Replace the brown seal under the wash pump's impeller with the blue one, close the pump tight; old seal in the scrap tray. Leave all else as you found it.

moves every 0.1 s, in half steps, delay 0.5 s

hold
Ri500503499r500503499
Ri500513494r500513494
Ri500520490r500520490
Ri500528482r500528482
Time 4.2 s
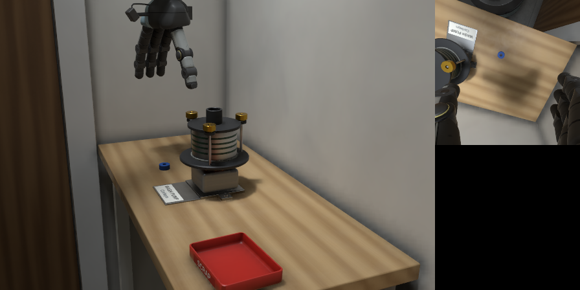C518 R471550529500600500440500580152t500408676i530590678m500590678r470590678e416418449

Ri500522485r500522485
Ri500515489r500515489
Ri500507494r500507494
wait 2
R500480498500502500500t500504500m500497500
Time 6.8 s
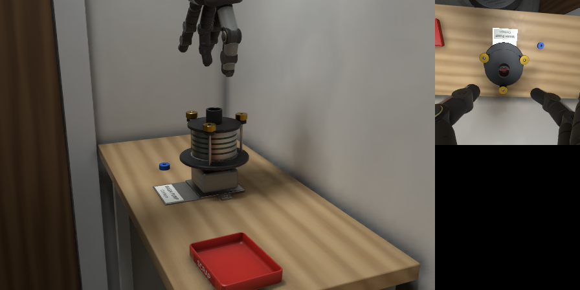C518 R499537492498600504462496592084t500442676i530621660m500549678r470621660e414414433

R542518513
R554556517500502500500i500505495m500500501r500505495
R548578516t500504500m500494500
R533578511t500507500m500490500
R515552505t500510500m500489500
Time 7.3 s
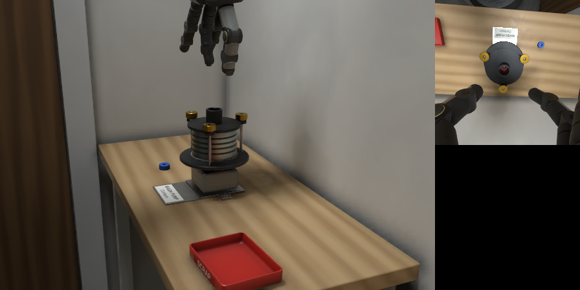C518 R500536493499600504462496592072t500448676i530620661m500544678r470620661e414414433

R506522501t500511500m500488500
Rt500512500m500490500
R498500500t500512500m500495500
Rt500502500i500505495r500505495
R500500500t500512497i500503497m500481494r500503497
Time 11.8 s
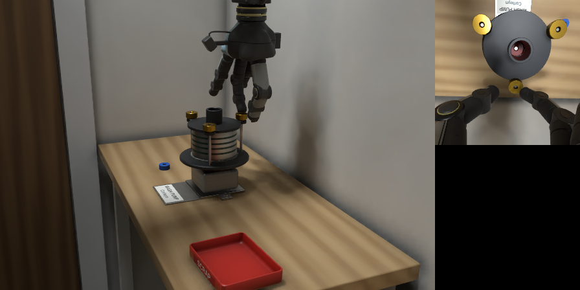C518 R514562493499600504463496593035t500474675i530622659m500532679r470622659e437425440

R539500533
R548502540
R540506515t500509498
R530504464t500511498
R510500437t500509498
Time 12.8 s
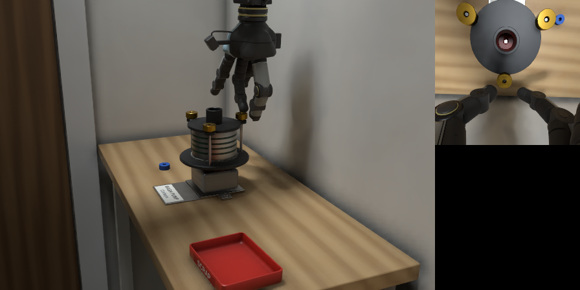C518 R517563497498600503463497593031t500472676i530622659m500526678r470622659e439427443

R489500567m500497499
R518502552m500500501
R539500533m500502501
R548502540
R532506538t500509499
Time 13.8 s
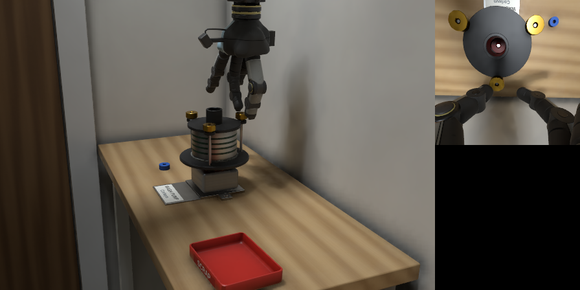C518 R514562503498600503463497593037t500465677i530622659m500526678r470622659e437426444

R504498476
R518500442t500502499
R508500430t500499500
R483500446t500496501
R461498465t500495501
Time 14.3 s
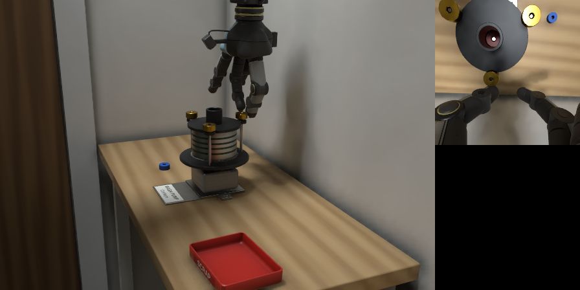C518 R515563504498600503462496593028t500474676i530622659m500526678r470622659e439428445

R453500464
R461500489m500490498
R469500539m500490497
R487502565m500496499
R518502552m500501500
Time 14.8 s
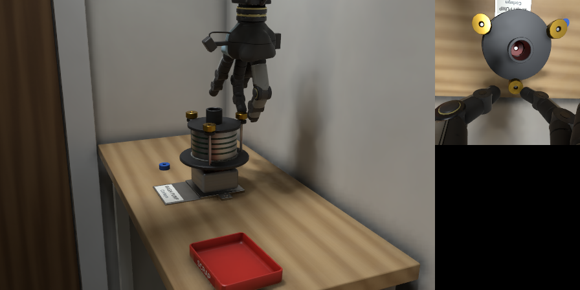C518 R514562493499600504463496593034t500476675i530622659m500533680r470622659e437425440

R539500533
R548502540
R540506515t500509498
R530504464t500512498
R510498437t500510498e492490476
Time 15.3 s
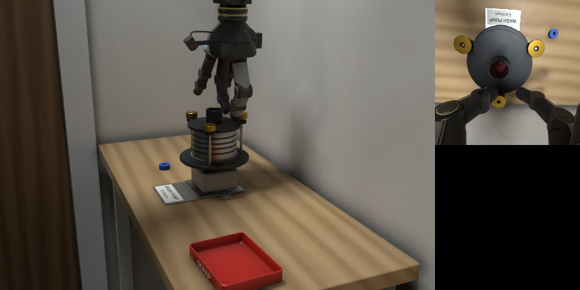C518 R507563498498600503463497593031t500470676i530623659m500524677r470623659e433423441

R483498446t500503500
R461500465t500499500
R456500462m500495499
R463500490m500491499
R469500541m500490498
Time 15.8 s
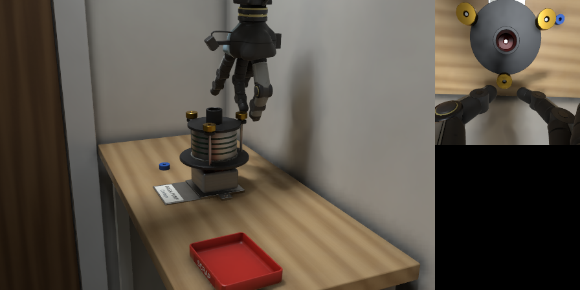C518 R516563499498600503463497593032t500470676i530623659m500526678r470623659e439427443

R487502567m500496499
R516502551m500500499
R539500533m500502500
R548500540
R540504515t500510499m500501501
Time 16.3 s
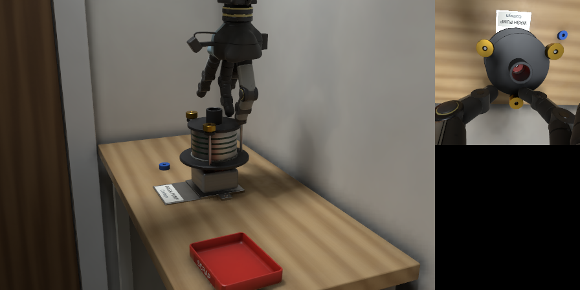C518 R508562491499600504463496593031t500472675i530623659m500527678r470623659e432422438

R530504464t500512499
R510500437t500510498
R483498446t500502500
R462500463t500499500
R454500462
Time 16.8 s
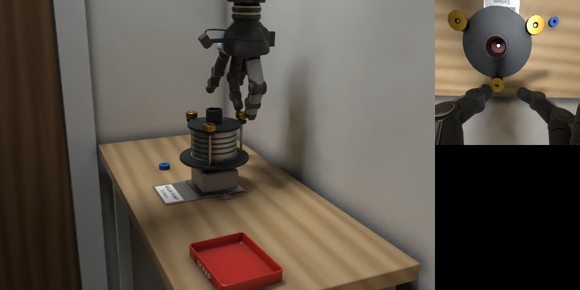C518 R514562502498600503463497593038t500464677i530623659m500526678r470623659e437426444

R463500492t500498500m500490498
R468500543m500491498
R487502569m500497499
R518500552m500501500
R539500533
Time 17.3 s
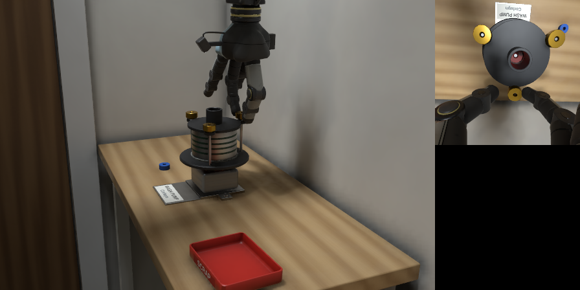C518 R513562492498600504463496593037t500474676i530623659m500534680r470623659e435424439

R548502538t500505499
R540504515t500509498
R528502464t500511498
R509498435t500508499
R483498444t500502500
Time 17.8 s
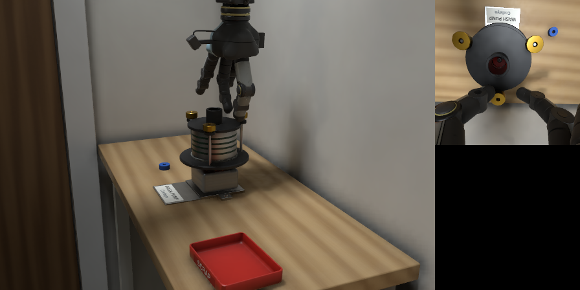C518 R509562499498600503463497593036t500466677i530623659m500525678r470623659e434424442

R463500465t500499500
R455502464t500496501
R464502482
R474500520t500497500m500493498
R493502541m500499499
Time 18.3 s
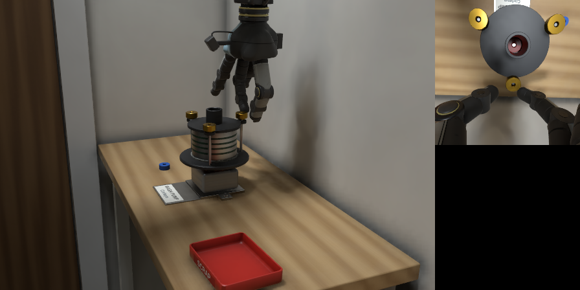C518 R517562495498600504463496593029t500473675i530623659m500526678r470623659e438426441

R521506532t500501500i500502498m500499500r500502498
R532506513t500505500m500497501
R519504505
R506500503t500505500m500495500
Rt500505500m500494500
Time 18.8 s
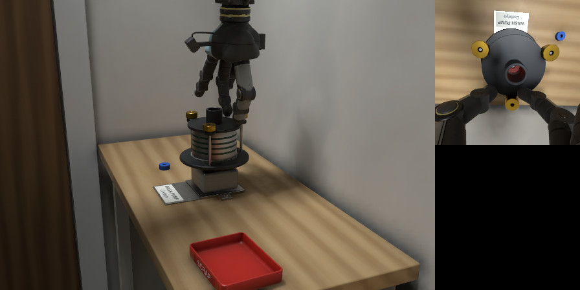C518 R507562493499600504463496593032t500471676i530623659m500526678r470623659e432422438

Rt500505500m500494500
Rt500501499m500498499
Rt500506498i500501499m500490496r500501499
R500500500500496500500t500511495i500497503m500482492r500497503
R500498500500490500500t500514495i500493506m500478491r500493506
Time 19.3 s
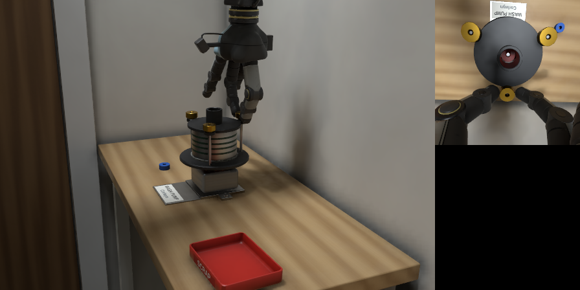C518 R512563496498600503463496593025t500475676i530622660m500523678r470622660e436425441

R500496500500488500500t500514495i500491507r500491507
R500496500500488500500i500492506r500492506
R500496500500490500500t500514495i500493505r500493505
R500494500i500495503r500495503
R500492500i500495503r500495503
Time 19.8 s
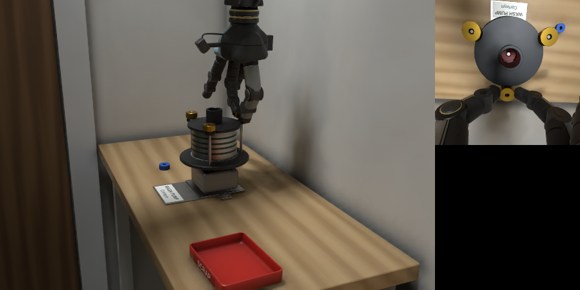C518 R512563496498600504461496592020t500477675i530620661m500520678r470620661e436425441

R498488500i500496503r500496503
R493480507500506500500i500494503r500494503
R487468520500518500500i500496502r500496502
R471474542500534500500i500499500r500499500
R452492567500550500500i500497501r500497501
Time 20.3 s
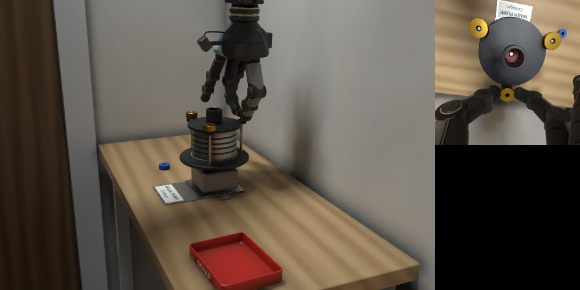C518 R512562496498600503453496588019t500477675i530609670m500520678r470609670e436425440

R440516581500560500500
R440532583500564500500i500495503r500495503
R445550574500564500500i500495502r500495502
R450564567500564500500
R458578556500564500500
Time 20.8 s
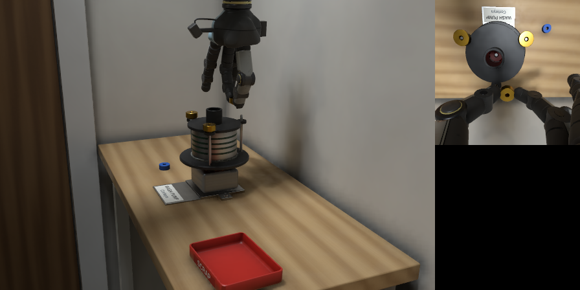C518 R507557502499600504471496596019t500477675i530603672m500520678r470603672e432423441

R469590541500564500500i500498501r500498501
R482598523502552500500
R492602509502534498500
R500592500500518498500
R500572498
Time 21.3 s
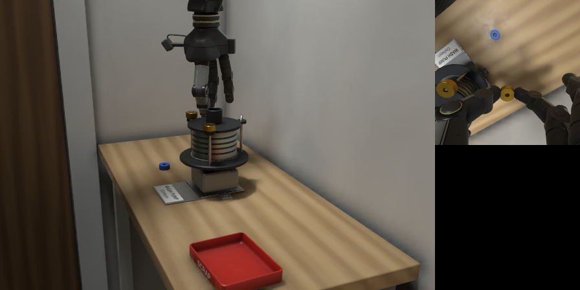C518 R494567521501600503524497597019t500477675i530596676m500520678r470596676e427425457

R500542500
R500514498502500500500
hold
hold
R500500500
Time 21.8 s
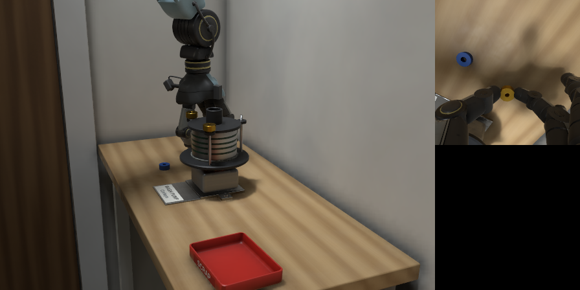C518 R489595527502600502561497579019t500477675i530594677m500520678r470594677e432436473

R500502500
R500504500
R500506500
R500506500
R500506500
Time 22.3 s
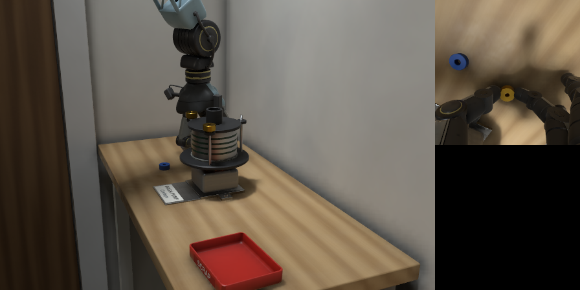C518 R489599527502600503561496579019t500477675i530594677m500520678r470594677e435439475

R500506500
R500500500
hold
hold
hold
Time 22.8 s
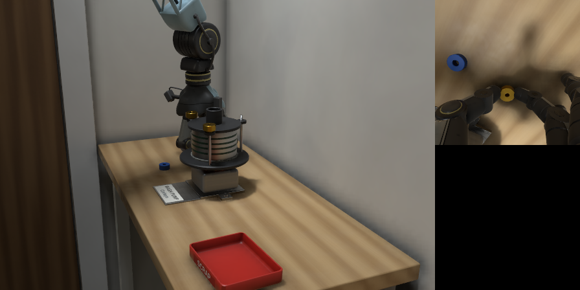C518 R489600527502600503561496579019t500477675i530594677m500520678r470594677e435439476

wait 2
Rt500509497m500486495
Rt500502499m500497499
Rt500499500m500501500
hold
Rt500499500
Rt500498500m500500499
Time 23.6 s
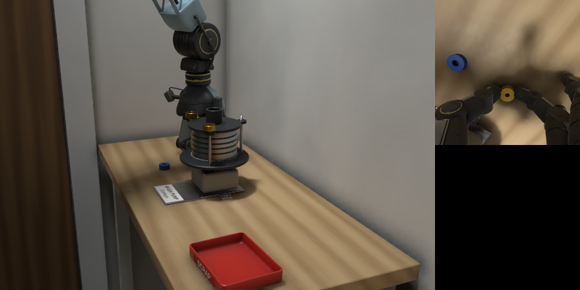C518 R489600527502600503561497579019t500478675i530594677m500520678r470594677e436439476

Rt500495500m500503499
Rt500493500i500513494m500505499r500513494
Rt500493500i500517491m500505500r500517491
Rt500493501i500517490m500503501r500517490
Ri500513491r500513491
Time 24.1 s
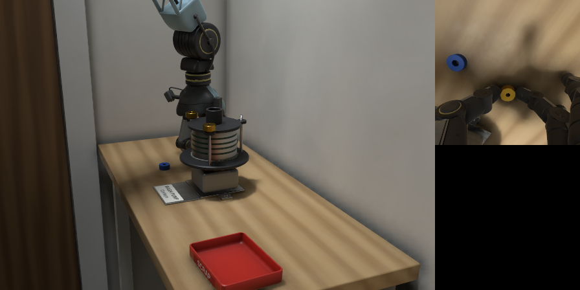C518 R489600527502600503561496579023t500476675i530594677m500523678r470594677e436439476

Rt500496501i500512491r500512491
Ri500511491r500511491
Rt500498501i500508493r500508493
hold
R500492500t500499501
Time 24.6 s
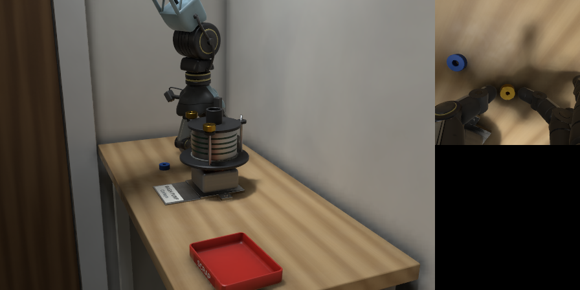C518 R489600527502600503561496579035t500469675i530611668m500528678r470611668e436439476

R498462498
R499430496t500502500
R498408488t500503500
R497400481t500503499
R497400471500500500500
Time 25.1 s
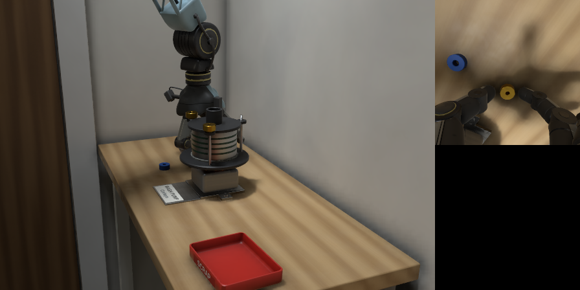C518 R489600527502600503561497579037t500467676i530624657m500528678r470624657e436439476

R494402461
R494406452
R493414442
R489424429
R488440425
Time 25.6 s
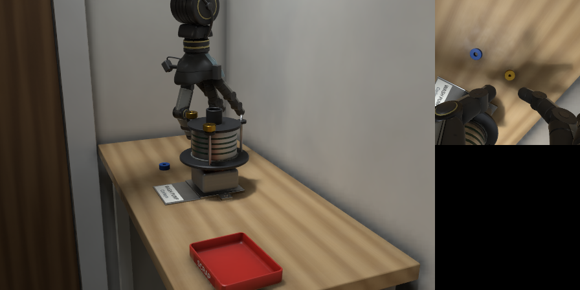C518 R488578524502600503561496579035t500469676i530624657m500528678r470624657e427429467

R491472432
R494500448
R498508475
hold
R500500500
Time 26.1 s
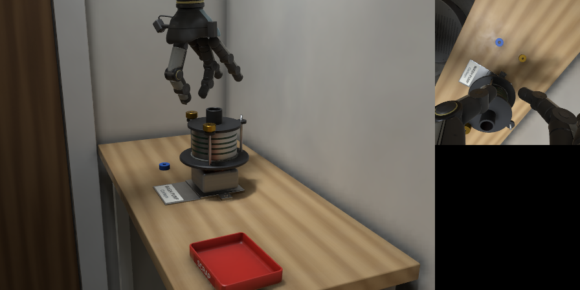C518 R486555509503600504561495579034t500470676i530624657m500528678r470624657e413417449

hold
hold
R508518489
R517536481
R520544479
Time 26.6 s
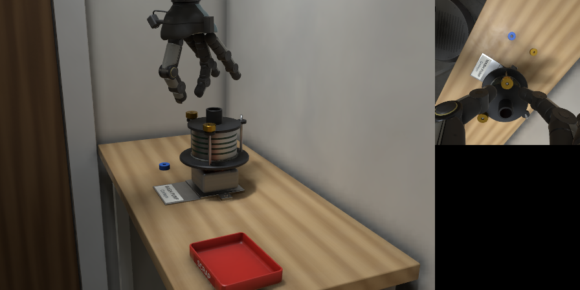C518 R485554500502600503561496579034t500470676i530624657m500528678r470624657e409414443

R513538484500500498500t500501500m500498500
R500524488m500496499
R489508490t500506499i500496504m500490497r500496504
R473498502t500501500i500501500m500499500r500501500
R459498513m500502501
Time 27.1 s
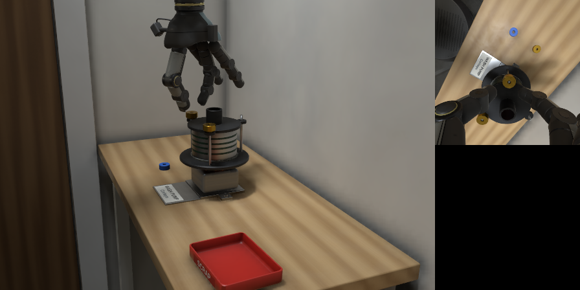C518 R487558498502600503561496579034t500470676i530624657m500528678r470624657e412415444

R446502519m500502501
R447506524
R489508539m500492499
R536504553m500494499
R554502531m500498500
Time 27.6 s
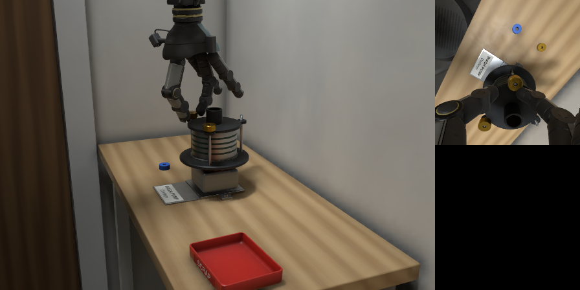C518 R486562495504600504562495579031t500473675i530624658m500527678r470624658e413415444

R549500496
R552496478
R555500475t500507499
R516502464t500512498
R465502452t500513498
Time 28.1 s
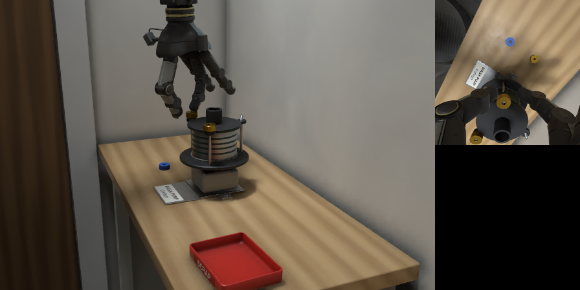C518 R482563504503600503561495579031t500472675i530624658m500526678r470624658e412416448

R444498468t500506499
R449498502t500501500
R450502520t500498500
R450502522m500492498
R490500537m500488497
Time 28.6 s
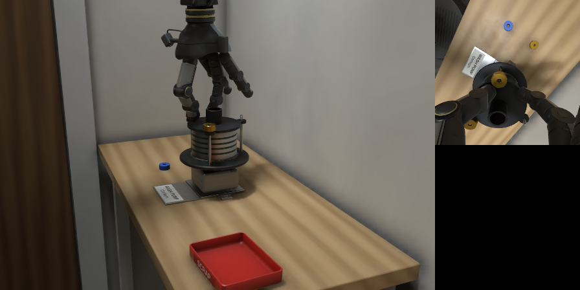C518 R491563498502600503561496579032t500470676i530624658m500526678r470624658e417418447

R536500553m500490497
R555504534m500498499
R549502496m500501501
R550496478
R555500475t500507499
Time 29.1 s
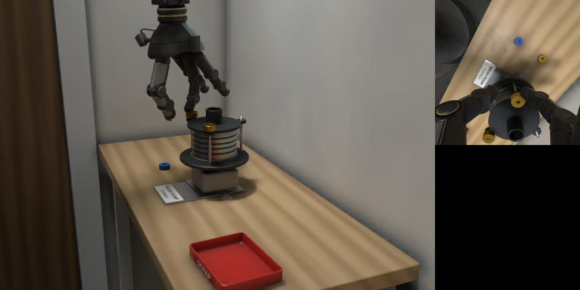C518 R478563499503600503561495579033t500472676i530624658m500529679r470624658e409414444

R518502464t500512498
R465500452t500513498
R444496468t500507499
R449500500t500501500
R450504520t500498500
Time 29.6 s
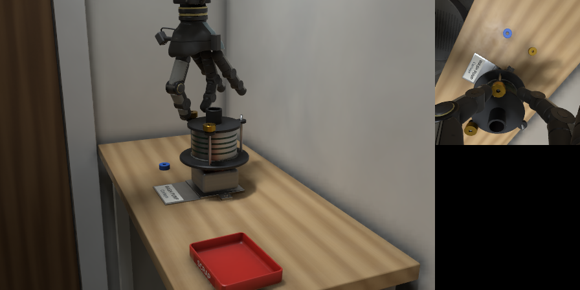C518 R488563503502600503562497579040t500462677i530624658m500525678r470624658e417418449

R449502524m500491498
R490500537m500487497
R536502551m500491497
R556504532m500499499
R551500498m500502500
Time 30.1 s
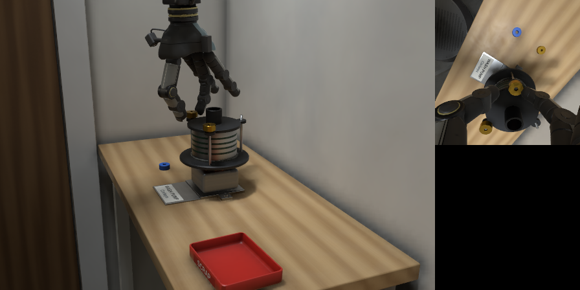C518 R483563497504600504562495579038t500474675i530624658m500536680r470624658e412415444

R552496478m500502501
R555500475t500508499
R516500464t500513498m500501501
R465500452t500513498
R444498468t500509498
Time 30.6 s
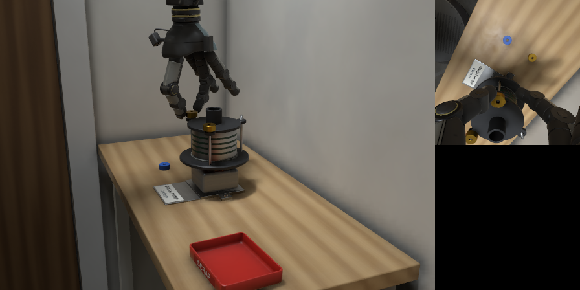C518 R485563505502600503561497579033t500467676i530624658m500524677r470624658e415417449

R449500502t500501500
R450502520t500498500
R446502517t500496501m500491498
R464498506m500487497
Rm500489497
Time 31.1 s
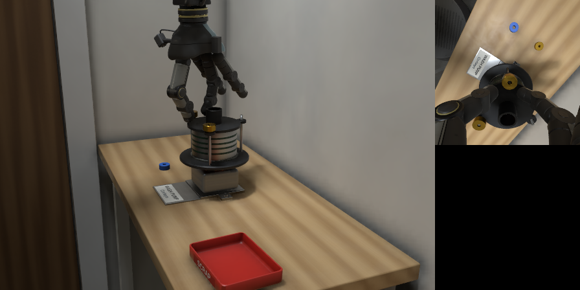C518 R487563495503600503561496579029t500473676i530624658m500526678r470624658e415417445

Rm500497499
Rm500501501
R503500505m500503501
R525500531
R548500551
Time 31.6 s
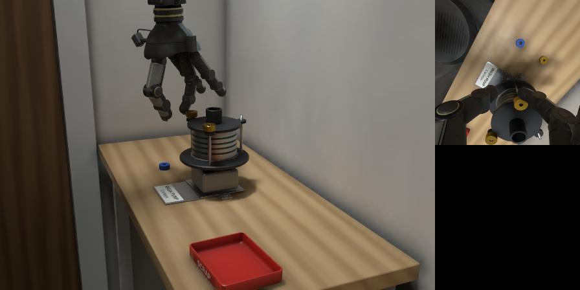C518 R477563498503600503561495579031t500473676i530624658m500527678r470624658e409414443

R556502532
R549500496
R550498478
R555500475502500498500t500508498
R516500464t500513497
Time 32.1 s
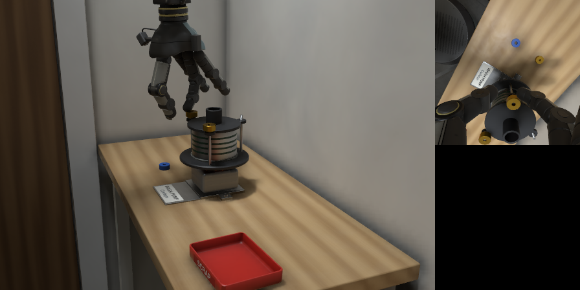C518 R479563501503600503561495579030t500472676i530624658m500525678r470624658e410415445

R465500452t500514497
R444498468t500506499
R449498500t500501500
R450502520t500498501
R449502524m500491499
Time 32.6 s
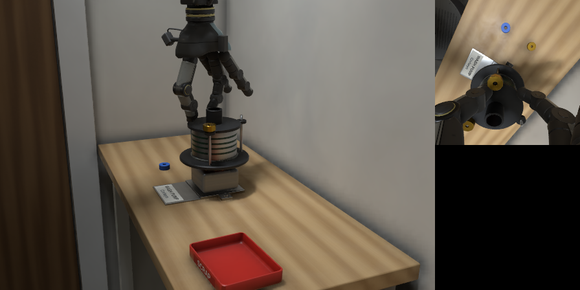C518 R492563501502600503562496578040t500462678i530624658m500526678r470624658e418418448

R488500537m500487498
R536500551
R556502532t500499500m500499500
R551500498
R550498478m500502500
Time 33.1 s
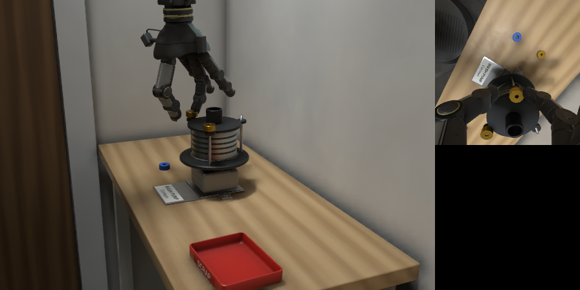C518 R480563498503600504562495578038t500473676i530624658m500535680r470624658e411415443

R555502475t500508498
R518500463t500513497
R481498444t500517497
R465498456t500515497
R452500496t500504499
